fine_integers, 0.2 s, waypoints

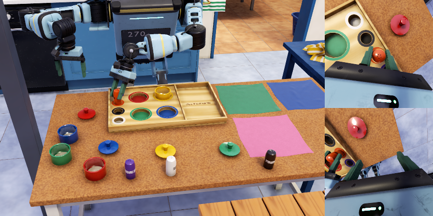R 471 -365 158, 1 0 -100, -24 -97 0, 98. L 536 -180 68, 38 -37 -85, -70 -71 0, 33. Base. Camera 1771 -151 838, -82 12 -57, 14 99 0
47122,-36482,15832,31157,-3843,135,9841,53633,-18019,6848,26184,-10776,7571,3327,0,0,0

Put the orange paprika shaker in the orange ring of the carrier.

47116,-36477,15838,31157,-3842,137,9841,53632,-18019,6448,26190,-10777,7582,2751,0,0,0
